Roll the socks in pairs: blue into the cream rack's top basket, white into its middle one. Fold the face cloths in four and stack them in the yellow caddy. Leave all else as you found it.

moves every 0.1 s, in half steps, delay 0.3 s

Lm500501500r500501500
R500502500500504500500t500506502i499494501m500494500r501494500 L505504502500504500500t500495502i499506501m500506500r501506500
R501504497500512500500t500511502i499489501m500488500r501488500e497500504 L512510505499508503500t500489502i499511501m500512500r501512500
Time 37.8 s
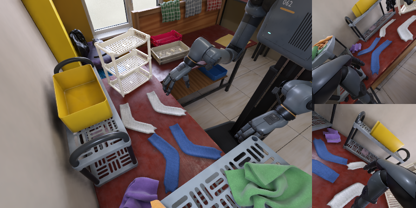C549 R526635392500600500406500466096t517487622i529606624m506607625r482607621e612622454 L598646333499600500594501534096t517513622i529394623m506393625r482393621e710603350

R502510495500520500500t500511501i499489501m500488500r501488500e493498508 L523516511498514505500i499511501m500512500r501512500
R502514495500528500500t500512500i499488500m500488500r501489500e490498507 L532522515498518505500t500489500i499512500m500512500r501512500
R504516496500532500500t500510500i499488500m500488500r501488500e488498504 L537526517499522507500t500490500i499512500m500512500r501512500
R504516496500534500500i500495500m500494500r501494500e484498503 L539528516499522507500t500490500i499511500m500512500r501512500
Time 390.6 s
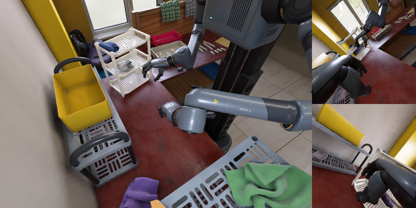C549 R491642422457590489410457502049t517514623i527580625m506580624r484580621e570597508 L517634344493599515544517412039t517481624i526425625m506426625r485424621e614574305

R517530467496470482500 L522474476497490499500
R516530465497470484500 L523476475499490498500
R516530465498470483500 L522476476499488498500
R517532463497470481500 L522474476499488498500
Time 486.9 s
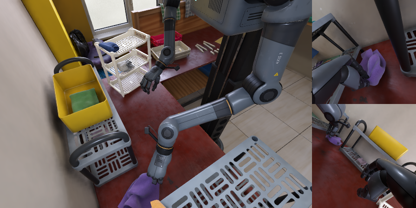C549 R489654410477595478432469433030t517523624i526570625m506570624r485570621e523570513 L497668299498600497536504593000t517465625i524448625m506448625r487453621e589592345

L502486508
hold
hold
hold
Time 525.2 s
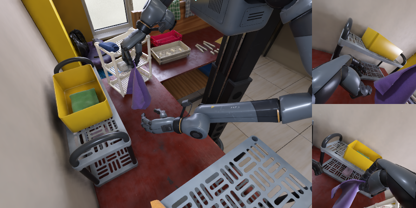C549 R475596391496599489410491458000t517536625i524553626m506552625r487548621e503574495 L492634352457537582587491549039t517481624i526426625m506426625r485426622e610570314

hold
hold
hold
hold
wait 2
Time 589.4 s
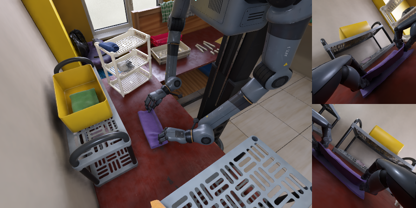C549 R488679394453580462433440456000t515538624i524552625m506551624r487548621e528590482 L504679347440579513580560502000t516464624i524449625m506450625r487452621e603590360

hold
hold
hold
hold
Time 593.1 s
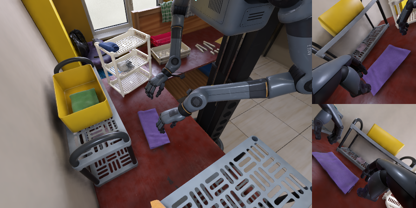C549 R494661407473593473426463444028t517524624i526569625m506569625r485569621e534578508 L510657352499600496599502511029t517476624i526431625m506431624r485430621e619581343

R489478514508496489500 L468486525494512483500
R489480510507496492500 L470492521496522491500
R494486505504496496500 L477496516498526496500
R496490504503498496500 L482498513499528498500
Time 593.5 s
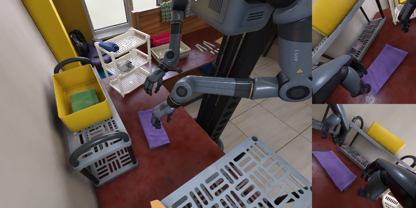C549 R492656411481596478425471441028t517524624i526569625m506569625r485569621e533574513 L505653357515599492599486508029t517476624i526431625m506431624r485430621e607586341

R496492504503498496500 L486498512499528498500
R496492502503498496500 L487498511500528500500
R495494503 L487498509500528500500
R495496503502498499500 L487498509500528500500
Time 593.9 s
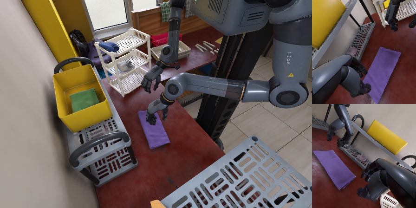C549 R491654412485597480425476438028t517524624i526569625m506569625r485569621e531572514 L501653360515598487598483488029t517476624i526431625m506431624r485430621e600587335

R496496502502498499500 L488498508500528500500
R498496501502498499500 L488498508500528500500
R496498500502498499500 L489498510500528500500
R496498500 L489500510500526500500
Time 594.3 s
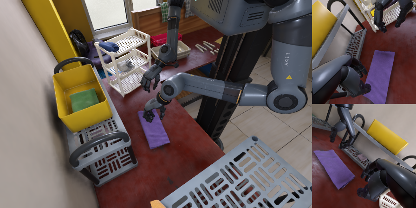C549 R490653412486597481426477437028t517524624i526569625m506569625r485569621e529571515 L498653362513598484594483470029t517476624i526431625m506431624r485430621e597586330

R496498502501498497500 L490500507500526500500
R498498501 L490500507500526500500
R497500499500498500500 L492498506500522500500
L493500504502516499500
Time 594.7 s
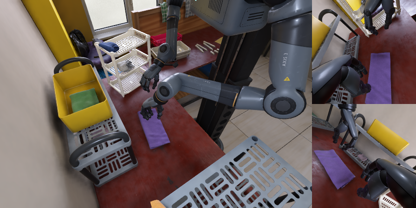C549 R490652413487598482426479436028t517524624i526569625m506569625r485569621e528570515 L496652363509598481586483452029t517476624i526431625m506431624r485430621e592585325

L496500502502508499500
hold
L503500501500500500500
hold
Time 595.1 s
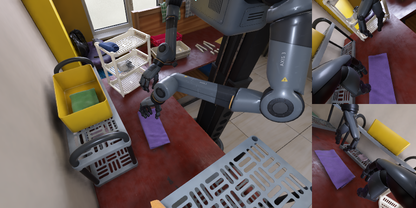C549 R489652413488598482427479435028t517524624i526569625m506569625r485569621e527570515 L494652364506598480578483439029t517476624i526431625m506431624r485430621e587583320

L500500500t500502500i500497500m500498500r500498500
L498500501501504502500t500508500i501492500m500492500r499492500
L498502501503510501500t500513500i501487500m500487500r499487500
L498506501504514500500t500515500i501486500m500485500r499486500
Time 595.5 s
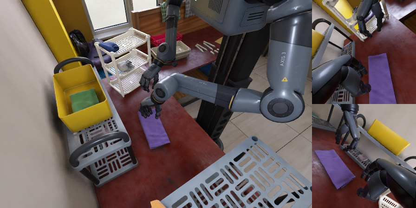C549 R489652413488598482427479435028t517524624i526569625m506569625r485569621e527570515 L494652365506598480577483439029t517476624i526431625m506431624r485430621e587583320

L496510502507518501500m500490500r499490500
L497512504507520501500
L499514503507520501500
L497516504507520501500
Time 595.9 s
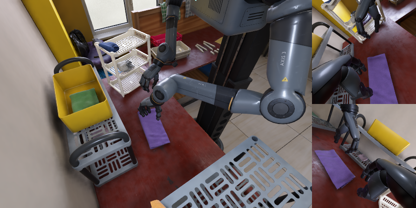C549 R489652413488598482427479435028t517524624i526569625m506569625r485569621e527570515 L494653365504598482572485433056t517489624i527417625m506417624r484417621e585582318

L497518504509520500500
L497522504509520500500
L496524502509520500500
L497530504509520500500
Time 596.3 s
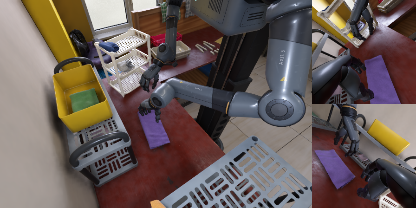C549 R489652413488598482427479435028t517524624i526569625m506569625r485569621e527570515 L493657366501599487560489421062t517493624i527414625m506414624r484414621e580579313

L497534504509520500500
L497538504508520498500
L496542502508518498500
L496544502509514500500
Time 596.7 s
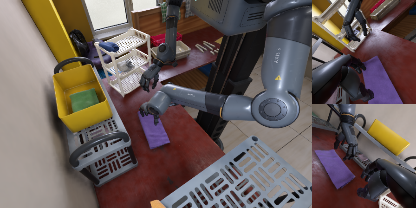C549 R489652413488598482427479435028t517524624i526569625m506569625r485569621e527570515 L492663367499600493549494413062t517493624i527414625m506414624r484414621e575577311

L500544500507512501500
L498542501507510501500
L501542502506508499500
L501534502
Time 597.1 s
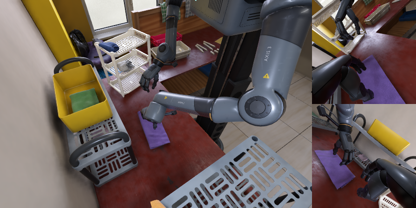C549 R489652413488598482427479435028t517524624i526569625m506569625r485569621e527570515 L491673367499600499536500407062t517493624i527414625m506414624r484414621e566577313

L500526500502502499500
L500514500
hold
hold
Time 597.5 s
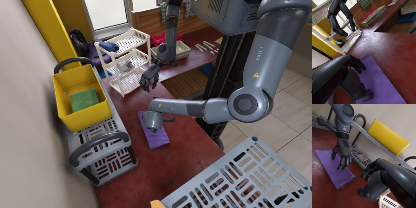C549 R489652413488598482427479435028t517524624i526569625m506569625r485569621e527570515 L491680367499600502533502406062t517493624i527414625m506414624r484414621e563579316

L500502500t500497500i500502500m500503500r500503500
L500504500t500495500i500504500m500505500r500505500
Lt500495500
Lt500495500i500505500m500505500r500505500
Li500505500m500505500r500505500
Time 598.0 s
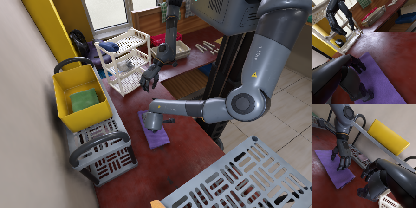C549 R489652413488598482427479435028t517524624i526569625m506569625r485569621e527570515 L491681367499600502533503406062t517493624i527415625m506414624r484414621e562579317

Lt500496500i500505500m500505500r500505500
Lt500496500i500505500m500505500r500505500
Lt500495500i499505500m500505500r500505500
Li499505500m500505500r500505500
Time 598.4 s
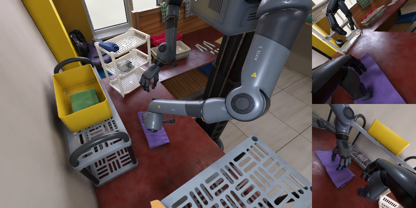C549 R489652413488598482427479435028t517524624i526569625m506569625r485569621e527570515 L491681367499600502533502406052t517489624i527420625m506421624r485421621e562579317

Lt500495500i499506500m500505500r500505500
Lt500495500i499506500m500505500r500505500
Lt500495500i499506500m500505500r500505500
Lt500495500i499506500m500505500r500505500
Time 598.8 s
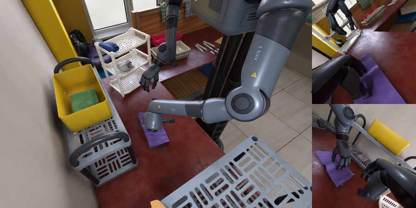C549 R489652413488598482427479435028t517524624i526569625m506569625r485569621e527570515 L491681367499600502533502406044t517486624i526425625m506425624r485426621e562579317

Lt500494500i499507500m500505500r500505500
Lt500494500i499507500m500505500r500505500
Lt500494500i499507499m500505500r500505500
Lt500494500i499507499m500505500r500505500
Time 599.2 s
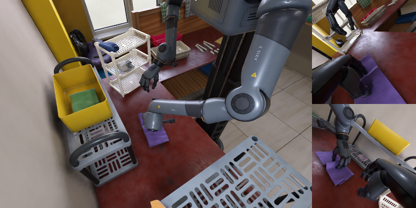C549 R489652413488598482427479435028t517524624i526569625m506569625r485569621e527570515 L491681367499600502533503406033t517482624i525433625m506432625r486433621e562579317

Lt500493500i499507500m500505500r500505500
Lt500493500m500505500r500505500
Lt500493500i499506500m500505500r500505500
Lt501492499i499508499m500505500r500505500
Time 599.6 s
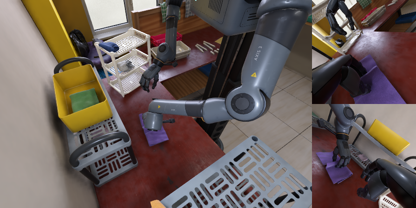C549 R489652413488598482427479435028t517524624i526569625m506569625r485569621e527570515 L491681367499600502533503406020t516476624i525441625m506438625r486439621e562579317

Lt501491499i499508499m500505500r500505500
Lt501495499i499508498m500506500r500505500
Li500504499m500506499r500505500
L501504497m500507499r500505500
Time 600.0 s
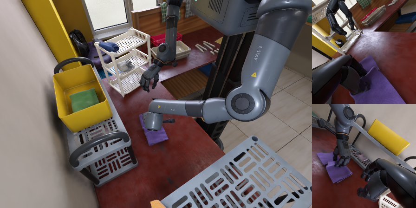C549 R489652413488598482427479435028t517524624i526569625m506569625r485569621e527570515 L491681368499600502533503406012t516472624i524445626m506442625r487444621e562579317

Lm500507499
Lt501493499i500504499m500502499
Lt501485497i499508497m500503498
Lt502478494i499512496m500505497
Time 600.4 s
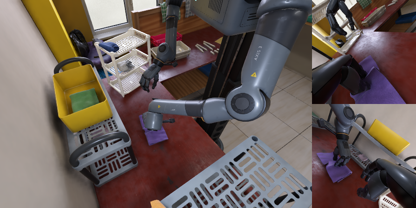C549 R489652413488598482427479435028t517524624i526569625m506569625r485569621e527570515 L491681368499600503533503406008t516472625i524448625m506447625r487451621e562579317

Lt502475492i499514494m500507496
hold
Lt503475492i499514495m500507497
L502500499
L502492499t503476492
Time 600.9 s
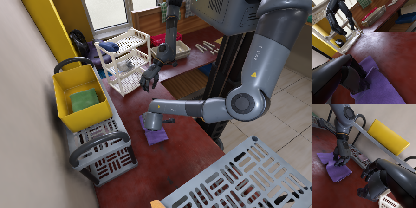C549 R489652413488598482427479435028t517524624i526569625m506569625r485569621e527570515 L491681368499600503533503406005t516471625i524450625m506448625r487452621e562579317

L502482499e503490483
L500466500t503475492m500507497e506484477
L497456499
L498454501
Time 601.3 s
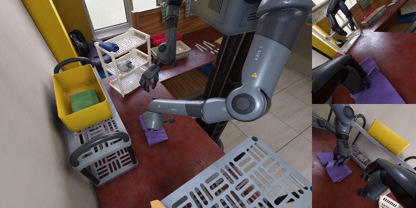C549 R489652413488598482427479435028t517524624i526569625m506569625r485569621e527570515 L492680367499600502533502406005t516470624i524450625m506448625r487452621e562578316

L497454499500498500500
L497454499
L496454500
L496456500
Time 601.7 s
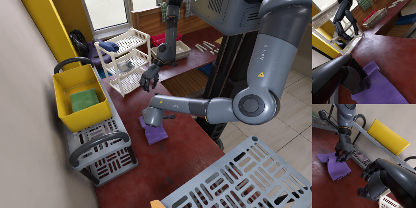C549 R489652413488598482427479435028t517524624i526569625m506569625r485569621e527570515 L491672367499600502533503406004t516470625i524450625m506449625r487452621e564576312

L493456499
L491454500500498500500
L490454498
L490456498
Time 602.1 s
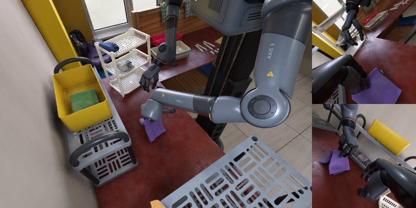C549 R489652413488598482427479435028t517524624i526569625m506569625r485569621e527570515 L491662367499600502534502406004t516470625i524450625m506449625r487452621e566573308

L492460497499498498500
L492466497
L495478498
L497490499
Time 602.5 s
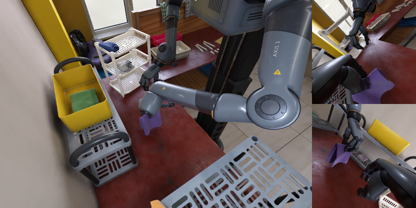C549 R489652413488598482427479435028t517524624i526569625m506569625r485569621e527570515 L488651367499600502535502406004t516470625i524450625m506449625r487452621e566569304

hold
hold
hold
hold
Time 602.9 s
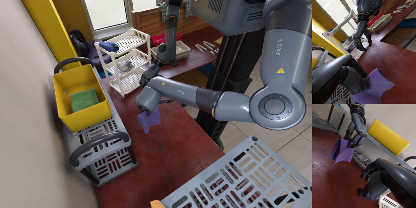C549 R489652413488598482427479435028t517524624i526569625m506569625r485569621e527570515 L487647367500600502535502407004t516470625i524450625m506449625r487452621e566568303

hold
hold
hold
hold
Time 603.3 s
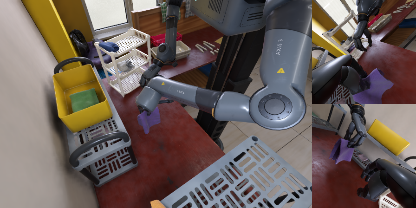C549 R489652413488598482427479435028t517524624i526569625m506569625r485569621e527570515 L487647367500600502535502407004t516470625i524450625m506449625r487452621e566568303

hold
hold
hold
hold
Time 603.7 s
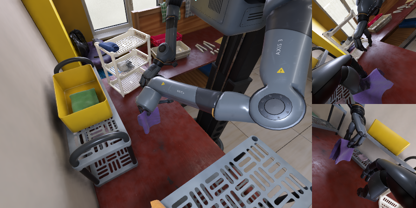C549 R489652413488598482427479435028t517524624i526569625m506569625r485569621e527570515 L487647367500600502535502407004t516470625i524450625m506449625r487452621e566568303

hold
hold
L498482501498500501500
L496464502
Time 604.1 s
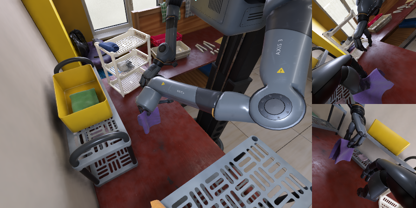C549 R489652413488598482427479435028t517524624i526569625m506569625r485569621e527570515 L487647367500600502535502407004t516470625i524450625m506449625r487452621e566568303

L494442501497498499500
L491428500
L488424499497498499500
L487424497497496499500
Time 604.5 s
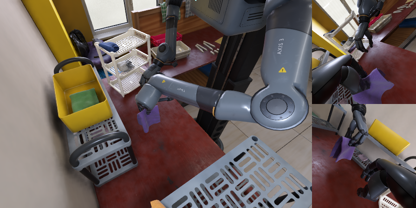C549 R489652413488598482427479435028t517524624i526569625m506569625r485569621e527570515 L487644367499600501535501407004t516470625i524450625m506449625r487452621e566567302

L485424496496496497500
L482424495496498497500
L482424495496498497500
L479424495496498497500
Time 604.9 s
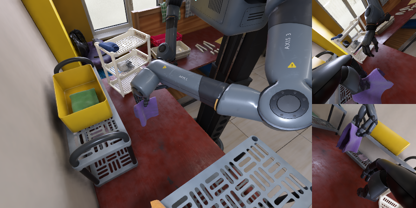C549 R489652413488598482427479435028t517524624i526569625m506569625r485569621e527570515 L485628367500600499538499407004t516470625i524450625m506449625r487452621e566561298

L479424495496498497500
L479424493496498497500
L479426493496498500500
L478426491496498500500
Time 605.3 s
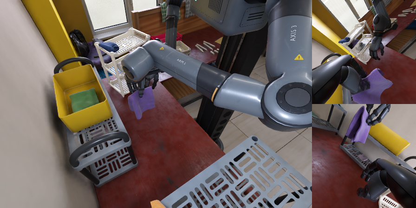C549 R489652413488598482427479435028t517524624i526569625m506569625r485569621e527570515 L481611365501600497539496408004t516470625i524450625m506449625r487452621e562556296

L479426488496496497500
L476426487496496497500
L473428486496498500500
L471428486496498500500
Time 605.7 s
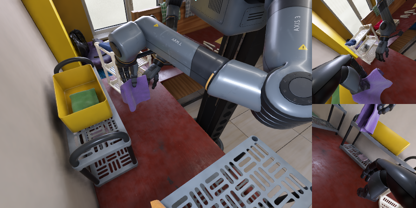C549 R489652413488598482427479435028t517524624i526569625m506569625r485569621e527570515 L476595364502600494541493409004t516471625i524450625m506449625r487452621e556550294

L465432484495498498500
L460438482493498499500
L447456479493496499500
L436476478493496499500
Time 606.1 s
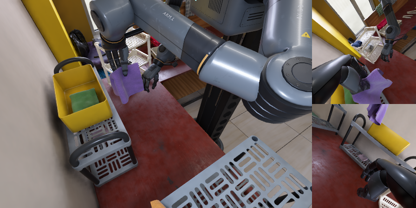C549 R489652413488598482427479435028t517524624i526569625m506569625r485569621e527570515 L471579360503600491543490410004t516471625i524451625m506449625r487452621e550543293

L429492477493498499500
L426500476493498499500
L426504476m500507497
L428502475496498500500
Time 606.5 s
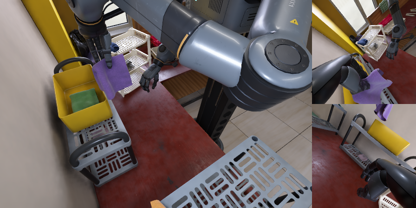C549 R489652413488598482427479435028t517524624i526569625m506569625r485569621e527570515 L458569355504599485545485412004t515471625i524451624m506449625r487452621e538538298

L428504475494498501500
L429506477
L442506482496500502500
L458504487496500502500
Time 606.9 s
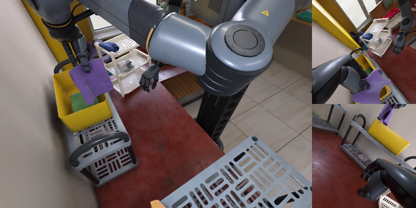C549 R489652413488598482427479435028t517524624i526569625m506569625r485569621e527570515 L442569350506598482546481413004t515471625i524451624m506450625r487452621e527535305

L479502493
hold
hold
hold
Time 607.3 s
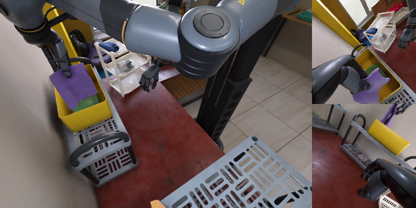C549 R489653413488598482427479435028t517524624i526569625m506569625r485569621e527570515 L431571346506598480546479414004t515471625i524451624m506450625r487452621e521533311

hold
L498500501
hold
hold
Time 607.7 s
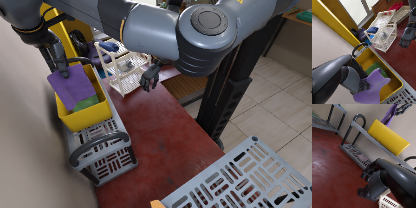C549 R489652412488598482427479435028t517524624i526569625m506569625r485569621e527570515 L430571346505598479547479414004t515471625i524451624m506450625r487452621e520533311

hold
hold
hold
hold
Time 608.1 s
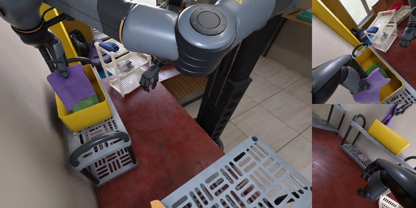C549 R489652413488598482427479435028t517524624i526569625m506569625r485569621e527570515 L430571346505598479547479414004t515471625i524451624m506450625r487452621e520533311

hold
hold
hold
hold
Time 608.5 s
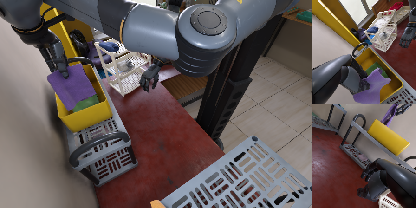C549 R489652413488598482427479435028t517524624i526569625m506569625r485569621e527570515 L430571346505598479547479414004t515471625i524451624m506450625r487452621e520533311

hold
L499506503e499492498
L497514504497500499500e499500503
L496524502e496508506
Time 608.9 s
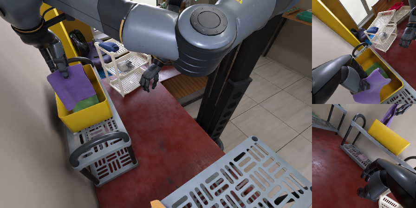C549 R489652413488598482427479435028t517524624i526569625m506569625r485569621e527570515 L430571346505598479547479414004t515471625i524451624m506450625r487452621e520533311

L497532504497500499500e496510506
L496534502497500499500
L498534501496500497500
L501534497496500497500
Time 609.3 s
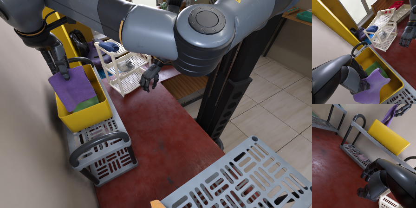C549 R489652413488598482427479435028t517524624i526569625m506569625r485569621e527570515 L429574346506597478546478414004t515471625i524451624m506450625r487452621e520534312

L505532493495500498500
L509530487
L509526482496500500500
L510526479496500497500
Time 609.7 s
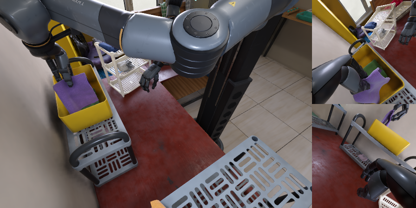C549 R489652413488598482427479435028t517524624i526569625m506569625r485569621e527570515 L429582346508597476546475415004t515471625i524451624m506450625r487452621e519536313

L510526479496500497500
L506528486
L502530495
L498530505
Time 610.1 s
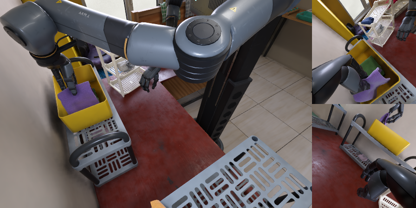C549 R489652413488598482427479435028t517524624i526569625m506569625r485569621e527570515 L431587343508596473546472416004t515471625i524451624m506450625r487452621e521538312

L493526517
L488518526
L486510529
L484506530
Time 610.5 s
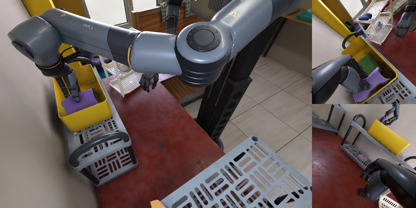C549 R489652412488598482427479435028t517524624i526569625m506569625r485569621e527570515 L431594341509596472546471416004t515471625i524451624m506450625r487452621e521541313

L486508529
L486512529
L486514527
L488512521
